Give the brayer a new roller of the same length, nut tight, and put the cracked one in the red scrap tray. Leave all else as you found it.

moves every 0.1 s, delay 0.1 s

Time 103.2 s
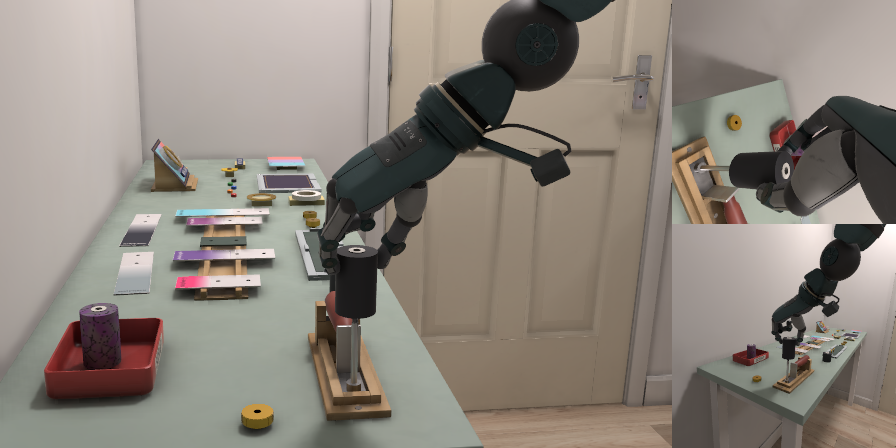C515 R506552411482590540409500458020t515522624i515569625m507545563e593432400

hold
hold
hold
R498502499
R498504498
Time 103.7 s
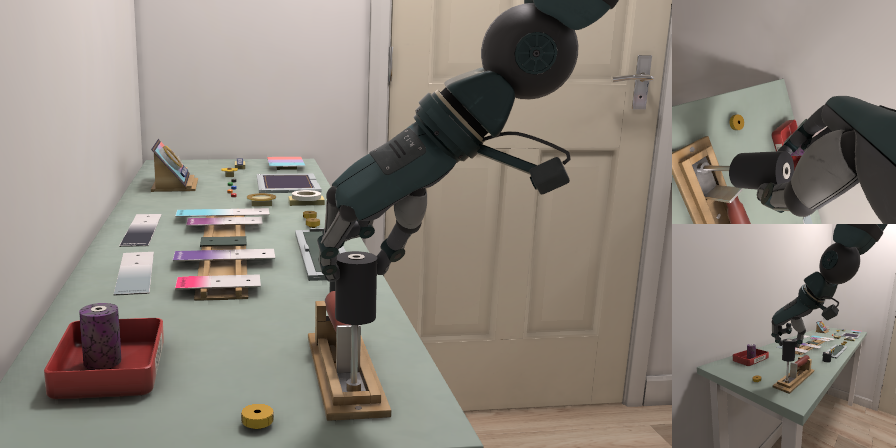C515 R506553411482590540409500458020t515522624i515569625m507545563e592433400

R501503498500500500500
R504501498
R504501501
R501501505500501500500
R497501504
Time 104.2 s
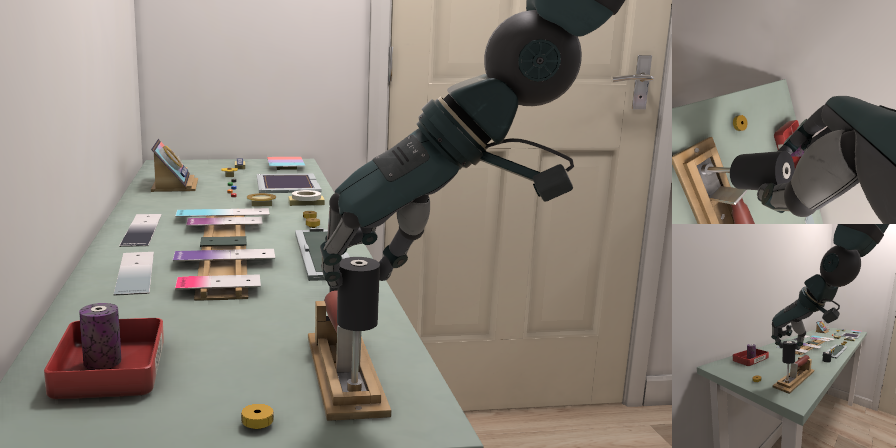C515 R507555411482590540409500458020t514522624i515569625m507545563e591433400

R495501501
R498502499
R502504498
hold
hold
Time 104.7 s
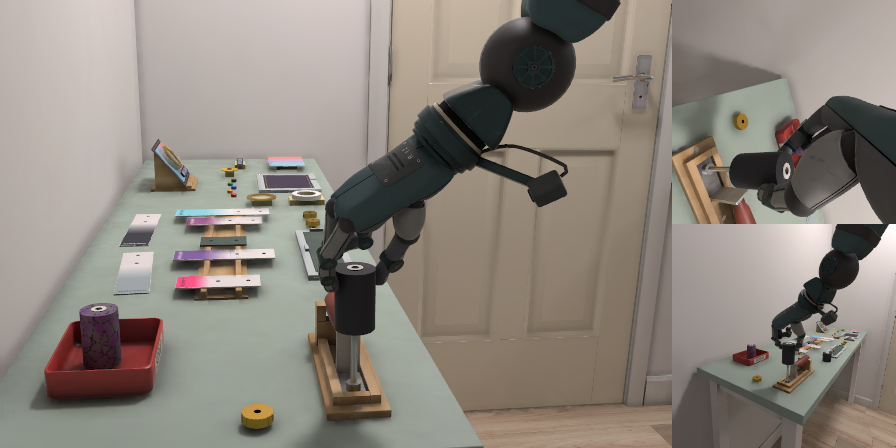C515 R506556411482590540409500458020t514522624i515569625m507545563e590434400

hold
R500507500
R500514500
R500518500
R500518500
